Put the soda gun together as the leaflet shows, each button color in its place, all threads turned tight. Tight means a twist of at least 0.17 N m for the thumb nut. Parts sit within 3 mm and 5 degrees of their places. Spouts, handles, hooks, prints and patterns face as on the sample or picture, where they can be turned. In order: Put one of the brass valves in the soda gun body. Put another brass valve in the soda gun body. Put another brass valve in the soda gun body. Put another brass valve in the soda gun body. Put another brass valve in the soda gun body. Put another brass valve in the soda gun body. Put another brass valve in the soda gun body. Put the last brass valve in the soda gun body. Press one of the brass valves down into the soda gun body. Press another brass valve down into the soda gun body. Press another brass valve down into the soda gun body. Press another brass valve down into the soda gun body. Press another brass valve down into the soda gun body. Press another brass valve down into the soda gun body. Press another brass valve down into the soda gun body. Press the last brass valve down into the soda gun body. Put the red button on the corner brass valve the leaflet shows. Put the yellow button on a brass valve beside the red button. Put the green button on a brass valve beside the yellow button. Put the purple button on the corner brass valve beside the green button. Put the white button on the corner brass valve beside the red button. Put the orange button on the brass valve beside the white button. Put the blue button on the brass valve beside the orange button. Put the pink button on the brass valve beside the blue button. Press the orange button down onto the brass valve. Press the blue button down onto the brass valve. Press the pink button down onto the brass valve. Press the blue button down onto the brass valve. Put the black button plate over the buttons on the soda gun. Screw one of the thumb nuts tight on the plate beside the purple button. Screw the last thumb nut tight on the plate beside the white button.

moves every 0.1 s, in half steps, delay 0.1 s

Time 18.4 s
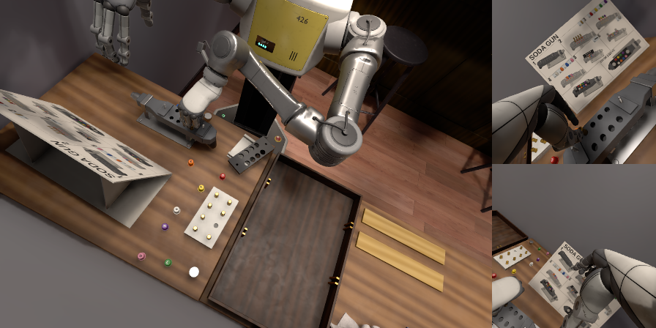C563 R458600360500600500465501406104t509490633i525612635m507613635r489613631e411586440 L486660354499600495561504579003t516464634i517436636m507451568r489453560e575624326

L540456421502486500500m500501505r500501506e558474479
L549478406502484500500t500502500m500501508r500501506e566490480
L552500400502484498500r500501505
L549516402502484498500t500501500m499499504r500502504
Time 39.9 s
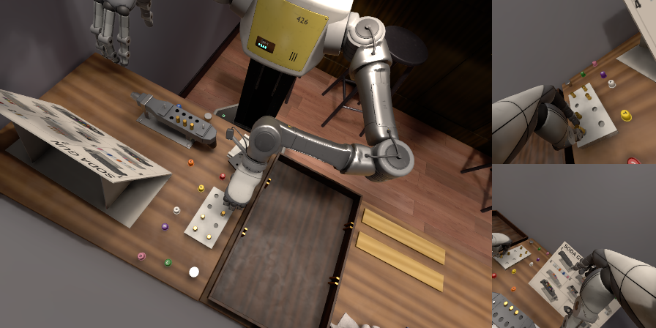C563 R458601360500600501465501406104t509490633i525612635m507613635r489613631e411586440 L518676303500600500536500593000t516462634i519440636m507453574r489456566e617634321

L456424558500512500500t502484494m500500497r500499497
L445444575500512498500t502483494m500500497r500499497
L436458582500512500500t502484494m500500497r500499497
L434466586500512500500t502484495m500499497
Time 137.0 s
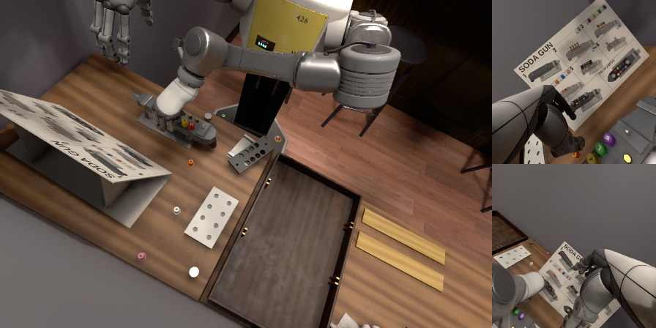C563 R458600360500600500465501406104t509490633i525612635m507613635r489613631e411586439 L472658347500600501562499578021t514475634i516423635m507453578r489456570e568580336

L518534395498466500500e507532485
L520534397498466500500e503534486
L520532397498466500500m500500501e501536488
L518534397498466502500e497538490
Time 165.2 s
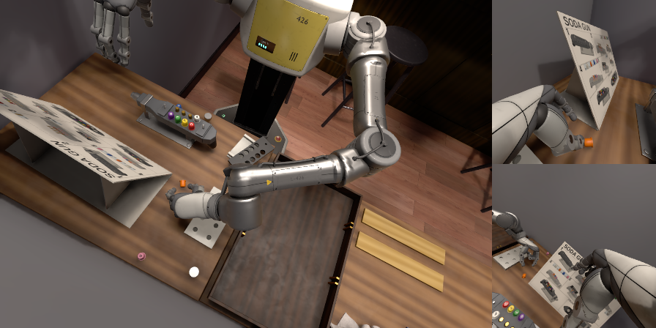C563 R458601360500600501465501406104t509490633i525612635m507613635r489613631e411586440 L483676307480577561595500532017t515473634i516425636m507453580r489456571e598622321

L500522500514530505500
L502530502508520503500
L504528502504510500500
hold
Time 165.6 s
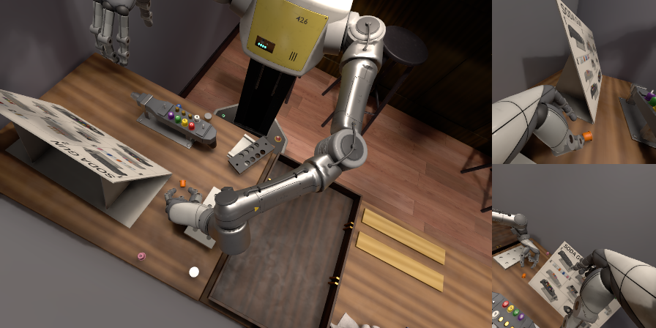C563 R457601360500600500465501406104t509490633i525612635m507613635r489613631e411586440 L483681307490571570599500514017t515473634i516425636m507453580r489456571e584633325

hold
L502496502
hold
L501502508
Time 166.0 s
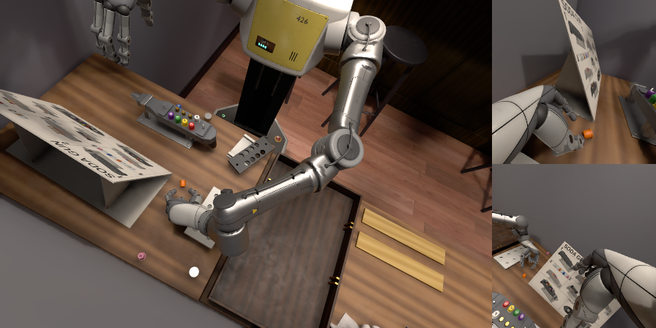C563 R458600360500600500465501406104t509490633i525612635m507613635r489613631e411586440 L483682307490571570599500513017t515473634i516425636m507453580r489456571e582634325

L502506516500502500500
L502510522
L500512526500502500500
L500514526500504500500e494506503
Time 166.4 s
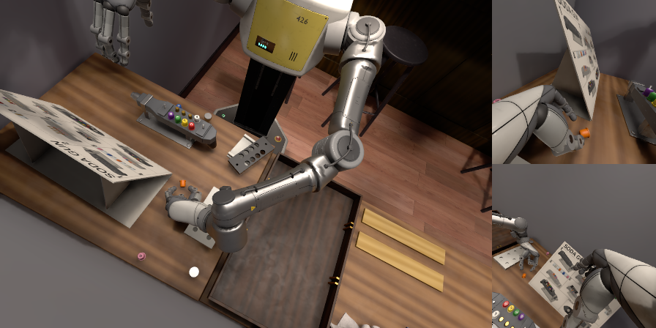C563 R458601360500600500465501406104t509490633i525612635m507613635r489613631e411586440 L482684311491571570599500512017t515473634i516425636m507453580r489456571e583635325

L500516524500504500500
L500518518
L503522512500502500500
L503518506
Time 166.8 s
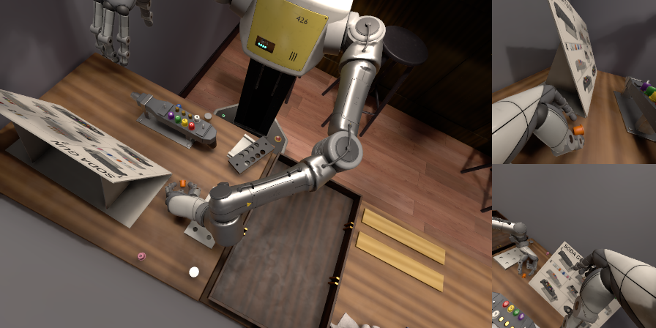C563 R457601360500600500465501406104t509490633i525612635m507613635r489613631e411586440 L482688314493571570599500510017t515473634i516425636m507453580r489456571e583637326

hold
hold
Lt500499500i500503500
Lt501495500i500506500
Li500507500
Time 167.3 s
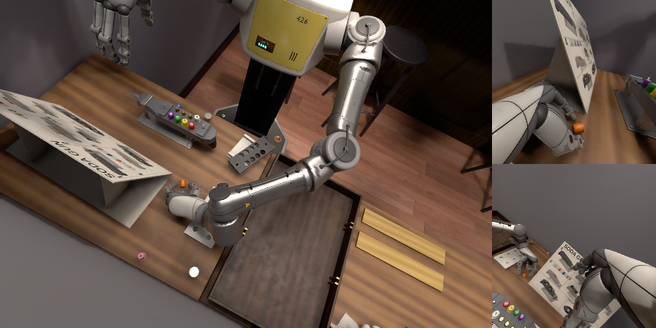C563 R458600360500600500465501406104t509490633i525612635m507613635r489613631e411586440 L482690314493571571600500510017t515473634i516426636m507453580r489456571e583638326

Lt501495500i501507500
Lt501496500i501507500
Lt501496500i501507500
Lt501496500i501507500
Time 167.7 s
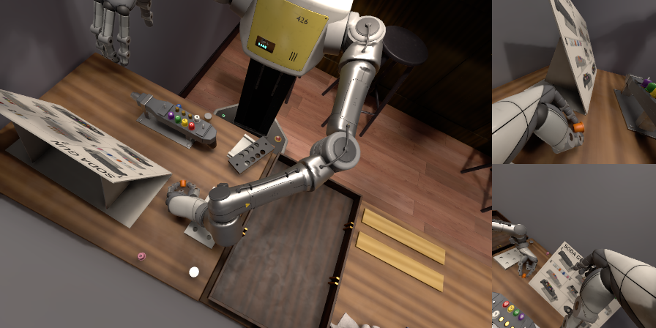C563 R458601360500600500465501406104t509490633i525612635m507613635r489613631e411586440 L482690314493571571600500510007t516467634i517436636m507453580r489456571e583638326

Lt500497499i500504498
Lt501492497i501509496m500500498r500500499
Lt501486496i502513495m500500496r500500497
Lt501486496
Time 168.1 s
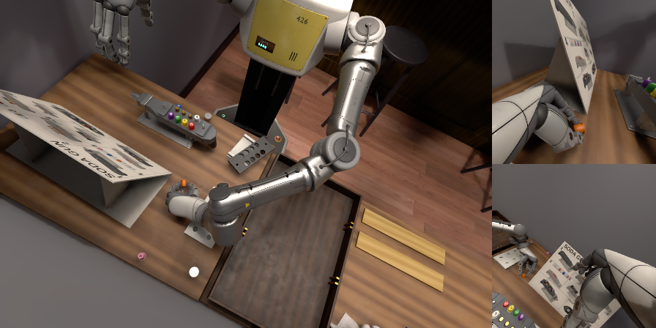C563 R458601360500600500465501406104t509490633i525612635m507613635r489613631e411586440 L482690314493571571600500510005t516467634i517438635m507453579r489456570e583638326

L504492502t501491498i501508498m500500497r500500497
L504484502t500494498i500506498m500500497r500500497
L502480502t500494499m500500497r500500497
L502480502i501506498m500500497r500500497
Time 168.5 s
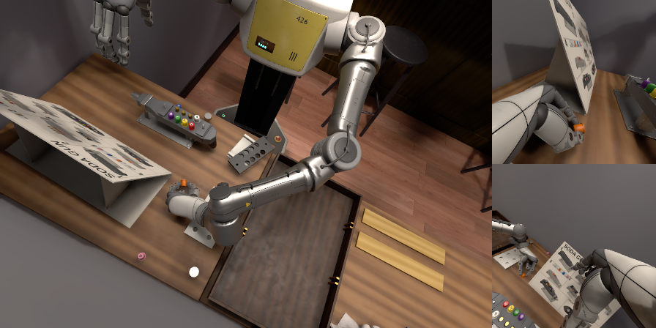C563 R457601360500600501465501406104t509490633i525612635m507613635r489613631e411586440 L482689314493571571600500510005t516467634i517438636m507453575r489456567e583637326

L502480502t500493498m500500497r500499498
L504480502
L504482502
L504484500t500493499m500500499r500499499
